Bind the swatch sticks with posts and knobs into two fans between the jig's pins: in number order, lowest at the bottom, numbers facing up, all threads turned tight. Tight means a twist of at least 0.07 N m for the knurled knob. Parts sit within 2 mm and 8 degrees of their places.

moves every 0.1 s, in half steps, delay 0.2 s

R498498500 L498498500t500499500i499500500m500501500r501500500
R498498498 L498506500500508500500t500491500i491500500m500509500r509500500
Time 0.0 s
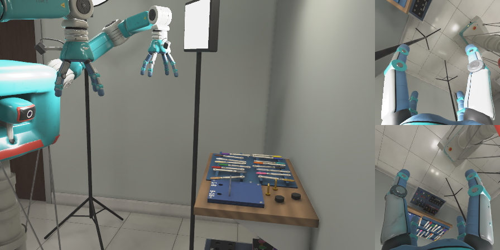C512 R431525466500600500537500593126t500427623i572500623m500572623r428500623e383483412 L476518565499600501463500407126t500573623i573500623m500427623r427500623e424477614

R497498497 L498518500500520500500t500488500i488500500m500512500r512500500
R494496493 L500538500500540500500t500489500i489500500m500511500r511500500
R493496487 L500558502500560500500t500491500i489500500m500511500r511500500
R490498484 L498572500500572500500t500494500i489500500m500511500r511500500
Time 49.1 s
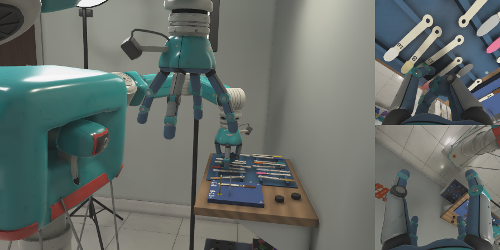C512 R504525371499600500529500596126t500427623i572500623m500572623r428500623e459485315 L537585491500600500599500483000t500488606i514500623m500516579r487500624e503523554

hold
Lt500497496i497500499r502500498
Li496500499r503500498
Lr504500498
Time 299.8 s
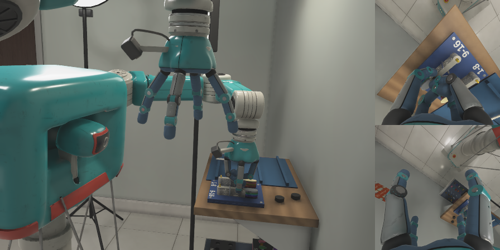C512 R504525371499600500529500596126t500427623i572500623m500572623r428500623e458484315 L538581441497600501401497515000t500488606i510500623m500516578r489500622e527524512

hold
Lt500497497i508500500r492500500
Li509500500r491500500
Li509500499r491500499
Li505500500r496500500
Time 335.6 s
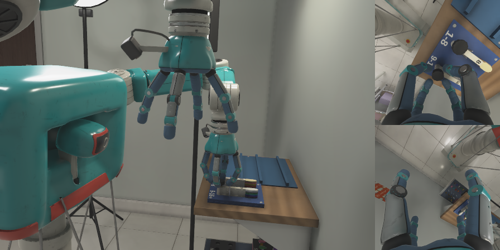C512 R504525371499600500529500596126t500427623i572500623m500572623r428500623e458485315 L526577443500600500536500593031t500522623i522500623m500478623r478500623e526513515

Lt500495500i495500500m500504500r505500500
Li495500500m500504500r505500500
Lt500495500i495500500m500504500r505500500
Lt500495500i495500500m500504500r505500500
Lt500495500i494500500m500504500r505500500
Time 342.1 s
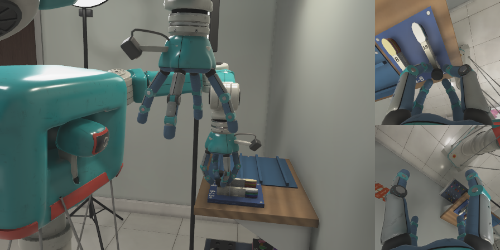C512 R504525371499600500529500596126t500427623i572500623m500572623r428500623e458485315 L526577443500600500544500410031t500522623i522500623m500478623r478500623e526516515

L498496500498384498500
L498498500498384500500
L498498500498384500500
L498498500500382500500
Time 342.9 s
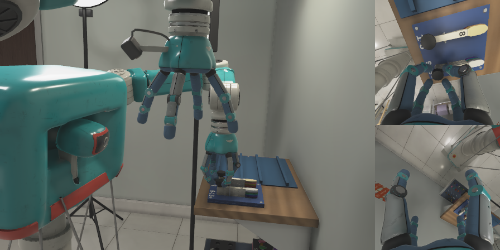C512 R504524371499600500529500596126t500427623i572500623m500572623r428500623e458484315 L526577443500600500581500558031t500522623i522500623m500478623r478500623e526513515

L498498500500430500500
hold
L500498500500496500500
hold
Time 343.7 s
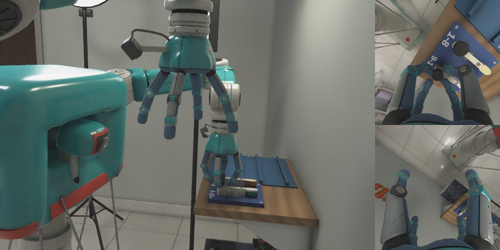C512 R504525371499600500529500596126t500427623i572500623m500572623r428500623e458484315 L526577443500600500530500595029t500520623i520500624m500479623r480500623e526513515

Lt500495500m500504501r506500500
Lt500500499i499500499m500504500r501500499
Lt500498499i495500498m500502499r504500498
Lt500494497i490500495m500506496r509500495
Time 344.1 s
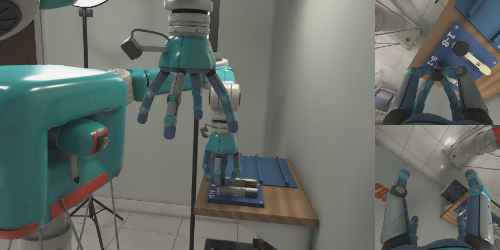C512 R504525371499600500529500596126t500427623i572500623m500572623r428500623e458484315 L526577443500600500530500595021t500516624i517500625m500482624r483500624e526513515

L498498500500504500500t500491496i486500494m500509495r513500494
L498496500500524500500i487500494
L498496500500548500500
L498498500500580500500t500493497e500498498
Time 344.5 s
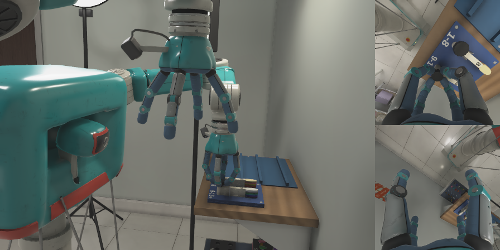C512 R504525371499600500529500596126t500427623i572500623m500572623r428500623e458484315 L526577443500600500534500594019t500516623i516500624m500483622r484500623e526513515

L498498500500604500500m500509496
L498498500500614500500
L498498500500616498500
L498498500502618498500
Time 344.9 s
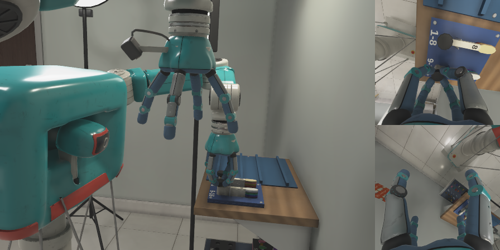C512 R504525371499600500529500596126t500427623i572500623m500572623r428500623e458485315 L526577443499600500583500556019t500515623i516500624m500484622r484500623e526513515

L498498500502618500500
L498498500502618500500e500502502
L498498500500616500500
L498498500500616500500
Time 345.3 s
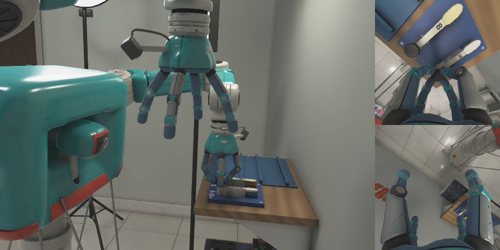C512 R504524371499600500529500596126t500427623i572500623m500572623r428500623e458485315 L526577443500600500596500473019t500515623i516500624m500484622r484500623e526515515

L498498500502618500500
L498498500502618500500
L498498500500616500500
L498498502500616500500e500500502
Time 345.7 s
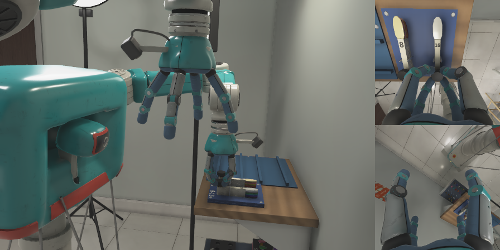C512 R504525371499600500529500596126t500427623i572500623m500572623r428500623e458484315 L526577443500600500541500409019t500515623i516500624m500484622r484500623e526516515

L498498502502618500500
L498498500502618500500
L500498500500618500500
L500498500500618500500
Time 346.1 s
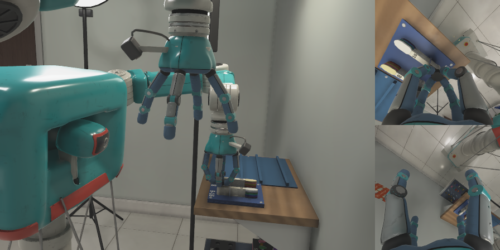C512 R504525371499600500529500596126t500427623i572500623m500572623r428500623e458485315 L526578443500600500457500410019t500515623i516500624m500484622r484500623e526517515

L498498500502616500500
L498496500502616500500e500496500
L498496500502618500500
L498498500502618500500
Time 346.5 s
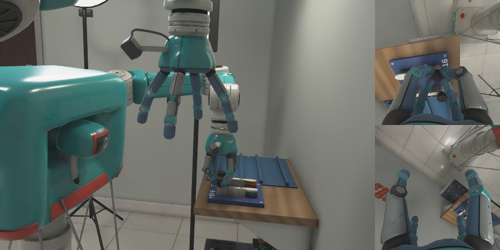C512 R504524371499600500529500596126t500427623i572500623m500572623r428500623e458485315 L526578443500600500403500475019t500515623i516500624m500484622r484500623e526518515

L498498500500618502500
L500496500500616502500
L500498500500616500500
L498498500502618498500
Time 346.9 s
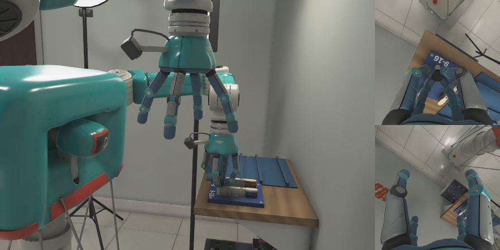C512 R504525371499600500529500596126t500427623i572500623m500572623r428500623e458485315 L526577443500600500419500558019t500515623i516500624m500484622r484500623e526519515

L498496500502610500500e500496500
L498498500500570500500
hold
L498498500500504500500i488501494r511501495
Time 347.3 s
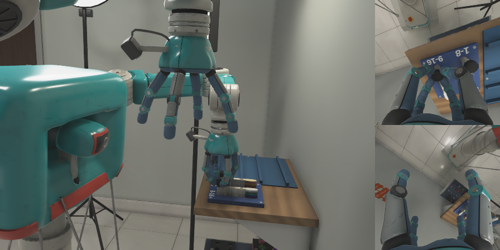C512 R504524371499600500529500596126t500427623i572500623m500572623r428500623e458484315 L526577443500600500485500599019t500516623i516500624m500484622r484500623e526519515

hold
hold
Lt500494497i491501496m500507497r509501496
L498496500500498500500t500498499i497500499m500502499r503500499
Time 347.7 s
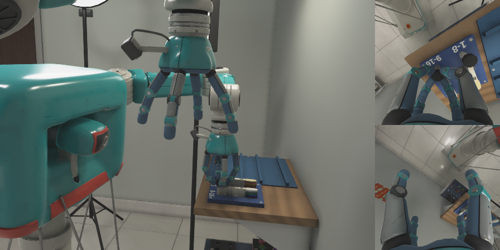C512 R504525371499600500529500596126t500427623i572500623m500572623r428500623e458484315 L526578443500600500490500600019t500515623i515500623m500484622r484500623e526519515

L498496500500496500500t500501500i501500500m500499500r499500500
L498496500500490500500t500502500i502500500m500498500r498500500
L498496500500474500500t500503500i503500500m500497500r497500500
L498496500500454498500t500504500i504500500m500496500r496500500
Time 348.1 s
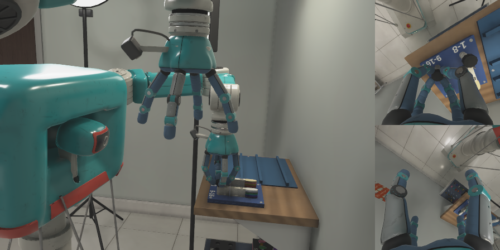C512 R504525371499600500529500596126t500427623i572500623m500572623r428500623e458484315 L526577443500600500486500599022t500517623i517500624m500482623r482500624e526519515

L498496500500424498500t500504500i505500500m500496501r496500500
L498496500498398500500t500503500
L500496500498386500500i502500499m500499500
L500496500500384500500e500488500
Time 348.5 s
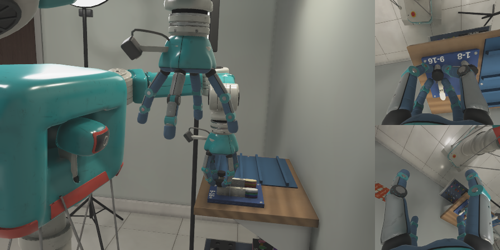C512 R504525371499600500529500596126t500427623i572500623m500572623r428500623e458484315 L526577443500600500438500578030t500521623i522500624m500478623r479500624e526519515

L498496500500384500500
L498496502500382500500
L498496500498382498500m500499500
L498496500498382498500
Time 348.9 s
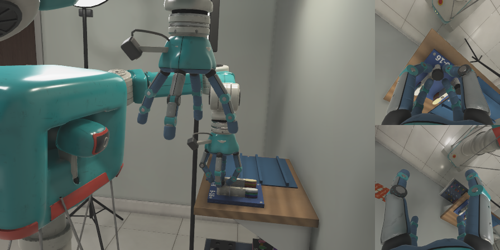C512 R504525371499600500529500596126t500427623i572500623m500572623r428500623e458484315 L526577443500600500400500503030t500522623i522500623m500478623r478500624e526517515

L498498500498384500500
L498498500498384500500
L498498500500382500500e500492500
L498496500500382500500
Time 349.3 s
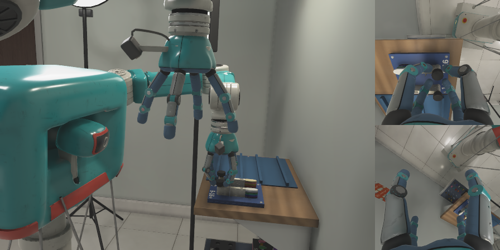C512 R504524371499600500529500596126t500427623i572500623m500572623r428500623e458484315 L526577443500600500433500426031t500522623i522500623m500478623r478500624e526517515

L498496500500384500500
L498498500500384500500
Re498500500 L498498500500384498500e500492500
L498498500498384498500
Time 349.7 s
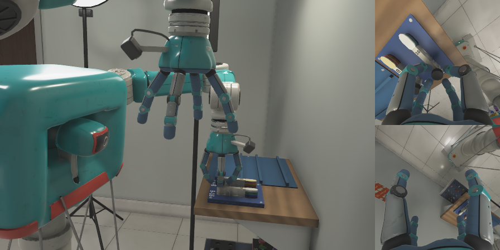C512 R504525371499600500529500596126t500427623i572500623m500572623r428500623e458484315 L526577443500600500513500401031t500522623i522500623m500478623r478500624e526516515

L498496500498382498500
L498496500500382500500
L498498500500384500500e500492498
L500498500498384500500
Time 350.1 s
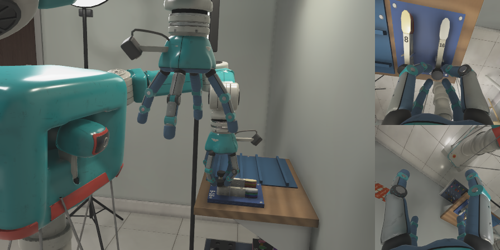C512 R504524371499600500529500596126t500427623i572500623m500572623r428500623e458484315 L526577443500600500584500446031t500522623i522500623m500478623r478500624e526515515

L500496500498382500500
L498498500500382500500
L498498500500384500500e499490496
L498498500500384500500
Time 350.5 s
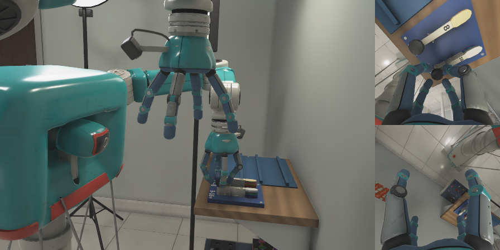C512 R504524371499600500529500596126t500427623i572500623m500572623r428500623e458484315 L526577443500600500595500530031t500522623i522500623m500478623r478500624e526513515

L498498500498382498500
L498500500498392498500
L498498502500432500500
L500498500500474500500
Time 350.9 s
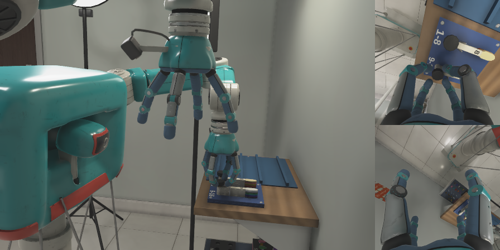C512 R504524371499600500529500596126t500427623i572500623m500572623r428500623e458484315 L526577443500600500541500591031t500522623i522500623m500478623r478500624e526512515

L500498500
hold
Lt500496500i496500500m500504500r505500500
Lt500495500r506500500
L498496500t500495500i495500500m500505500
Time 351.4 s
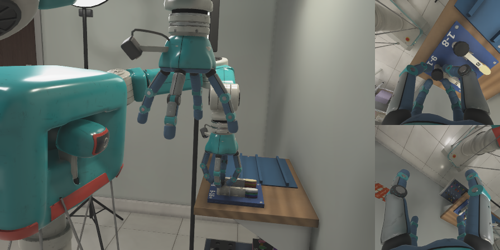C512 R504525371499600500529500596126t500427623i572500623m500572623r428500623e458484315 L526577443500600500530500595031t500522623i522500623m500478623r478500624e526512515

Lt500495500i495500500m500505500r506500499
Lt500495500i495500500m500505500r506500499
Lt500499500i499500500m500505500r502500500
Lt500497498i495500498m500505498r506500498
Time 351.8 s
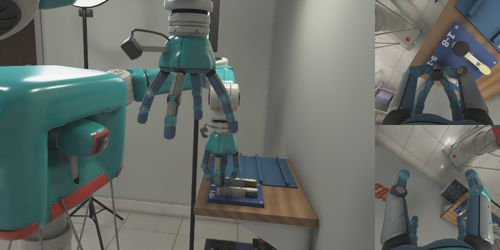C512 R504525371499600500529500596126t500427623i572500623m500572623r428500623e458484315 L526577443500600500531500595021t500516624i518500623m500482623r484500624e526512515

L498498500t500496497i493500496m500506496r507500496
L498498500500504500500
L498498500500524500500i494500497m500505497
L498498500500548500500
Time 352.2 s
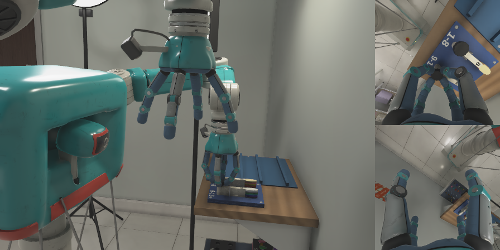C512 R504525371499600500529500596126t500427623i572500623m500572623r428500623e458484315 L526577443500600500531500595019t500516623i517500623m500483623r485500624e526512515

L498498500502576500500
L498498500502598500500e500498500
L498498500500608500500
L498498500500612500500
